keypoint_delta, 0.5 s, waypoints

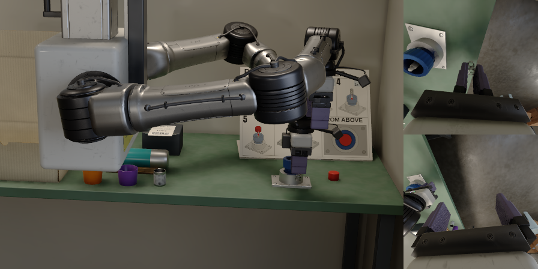R 277 401 1510, 0 100 0, -5 0 -100, 94. L 272 591 1699, 0 100 0, -6 0 -100, 15. Camera 675, 1 28 96, 100 -2 0

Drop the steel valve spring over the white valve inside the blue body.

R500500500 L498450585499500506498500497
